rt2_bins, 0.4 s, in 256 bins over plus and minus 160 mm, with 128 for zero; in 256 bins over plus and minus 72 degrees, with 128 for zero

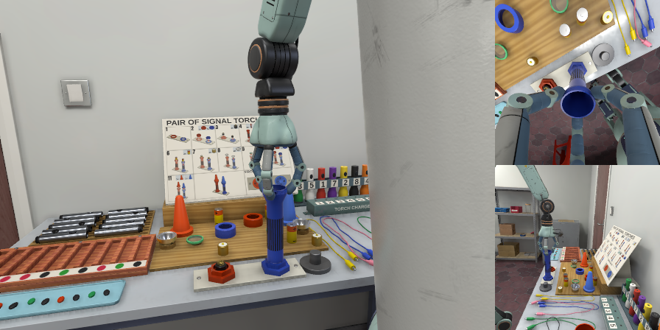R 364 -1 186, -1 0 -100, -97 -26 1, 44, tips 0 -29 146, 26 15 146, -27 15 146. Base. Camera -134 303 351, 88 -43 -19, -45 -89 -3

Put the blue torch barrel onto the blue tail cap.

0 128 127 127 128 128 140 164 128 115 131 144 135 133 113 137 133 128 128 128
